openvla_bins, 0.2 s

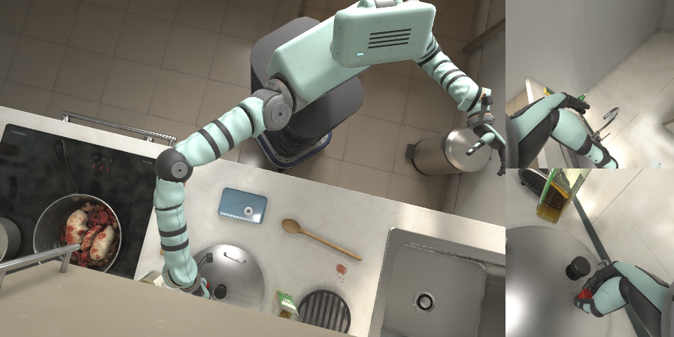R -150 378 967, 0 9 100, 33 94 -9, 12, tips 13 28 104, 18 53 105, 4 53 105. L 652 -19 834, -54 80 -24, -84 -53 13, 81, tips 13 10 103, 18 -89 104, 3 -89 105. Base. Camera 1046, 0 -10 -100

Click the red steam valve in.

128 128 125 126 132 128 1 127 123 130 129 130 129 128 128 128 128 128 128 128 128 128 255 128 128 128 128 128 128 128 128 128 128 128 128
